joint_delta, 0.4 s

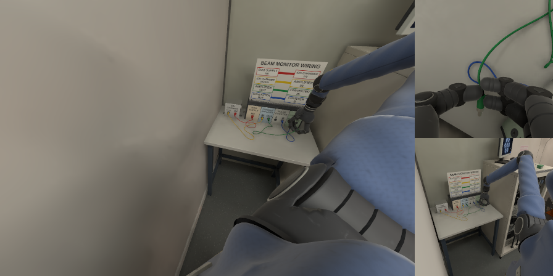R joints 14 119 -61 91 -37 23 102, 341 -1014 76, 11 -6 -99, 96 -26 12, 0, tips 0 -14 159, 15 4 159, -15 10 160. Torso joints 688. Base. Head -39 40. Camera 119 -63 663, 60 -47 -65, -62 -78 0

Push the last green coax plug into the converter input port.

R426474470368656657088500t500504498i500499500m500496499 B500500500
